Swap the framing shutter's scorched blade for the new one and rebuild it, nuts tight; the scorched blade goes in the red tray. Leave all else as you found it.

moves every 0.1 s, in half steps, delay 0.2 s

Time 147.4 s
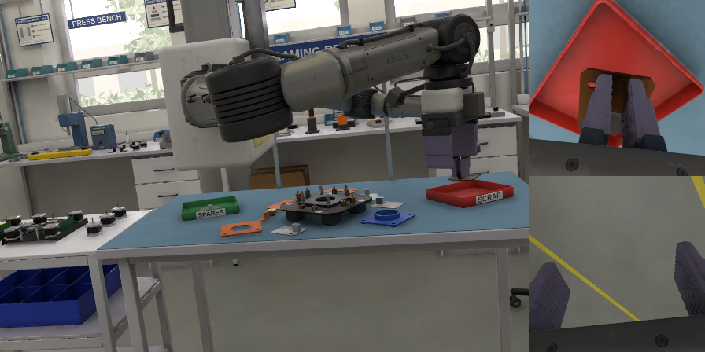C510 R571539466500600500563500578094e495505436 L628582631500600499422500563013e572527691

L502504502
L510528514
L519552524
L519564526
L516560522500500500500
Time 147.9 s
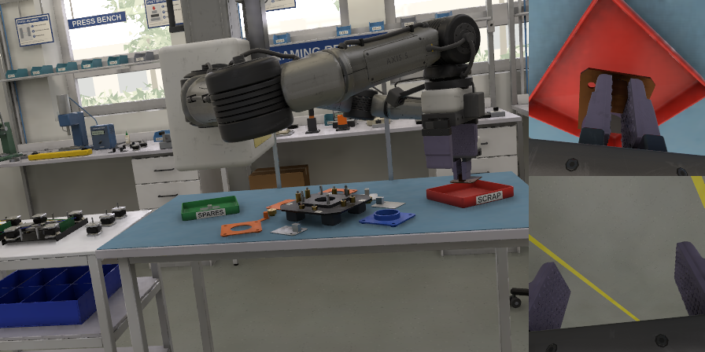C510 R571539466500600500563500578094e495505436 L629585633500600500422500563013e572528691

L510544512
L504526504
L502510500
L500504500
hold
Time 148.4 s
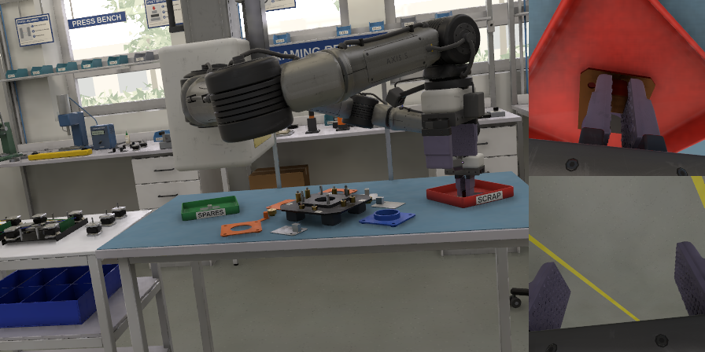C510 R571539466500600500563500578094e495505436 L632597637499600500422500563013e571534689

hold
L500500500500500500514
hold
hold
hold
hold
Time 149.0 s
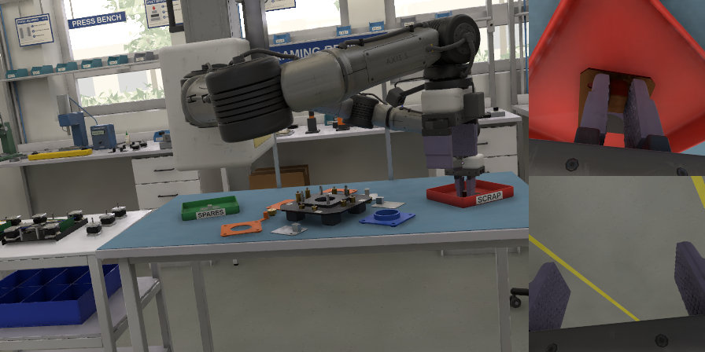C510 R571539466500600500563500578094e496505436 L632597637500600500422500563021e571534689

hold
L500488500500500500506
L500466500
L488446496500490500500
L466436485500472500500e493470526
L442440477500454500500
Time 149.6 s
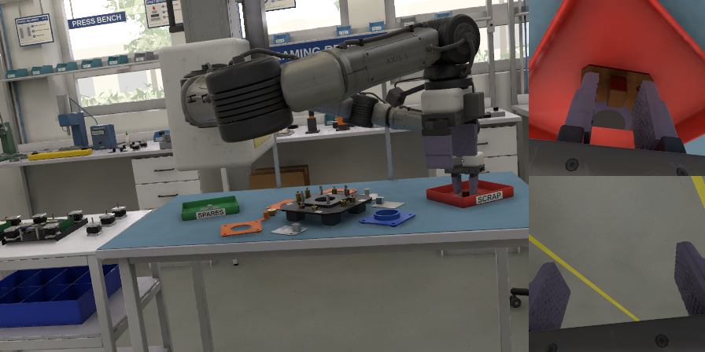C510 R571539466500600500563500578094e495505436 L632594637500600500422500563033e571533689

L431446471500442502500
L427458468500440502500
L431466471500442502500
L448478479500456500500
L474490489
